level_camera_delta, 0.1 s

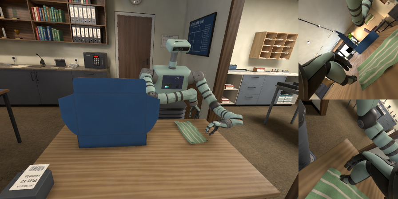R 366 503 1008, -27 96 -4, 95 27 17, 23, tips 13 21 104, 18 57 106, 4 57 105. L 413 506 796, -59 79 -17, 76 61 23, 25, tips 12 -21 105, 18 -58 105, 4 -58 105. Base. Camera 566, 2 35 94, 100 -5 0

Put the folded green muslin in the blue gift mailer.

R499484497501500493500t500500500i501501499m500500500 L511485506504495489500t500500500i500500500m499500500 B500500500
